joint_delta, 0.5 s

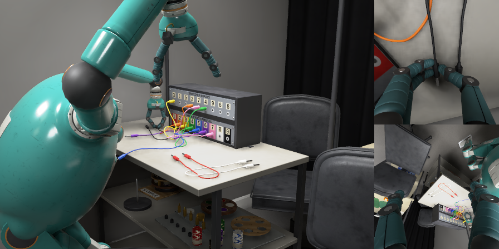R joints 107 128 -28 102 139 -115 -116, 280 -402 392, 25 25 -94, -83 55 -7, 126, tips 0 -75 146, 12 74 147, -12 74 147. L joints 111 106 -104 79 107 -71 -18, 449 617 17, 0 5 -100, -98 19 0, 6, tips 0 11 145, 12 -13 146, -12 -12 146. Torso joints 365. Base. Camera -17 -1315 490, 30 92 -23, 95 -31 0

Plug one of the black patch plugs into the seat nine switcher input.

R500499502499500499501500 L362502652502493488504494t500479489i500516493m500518492 B500500500
